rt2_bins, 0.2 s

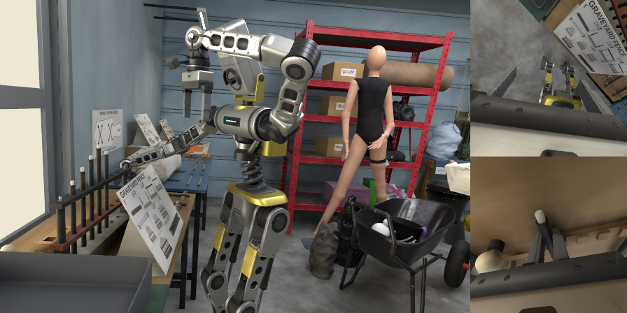R 326 -480 17, -30 18 -94, -51 -86 0, 15. L 357 188 505, 0 0 -100, 0 -100 0, 110. Base. Camera 733 967 541, -55 -82 -17, -83 55 7

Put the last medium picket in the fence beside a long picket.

0 128 129 147 129 126 130 255 128 128 128 128 128 128 0 128 128 128
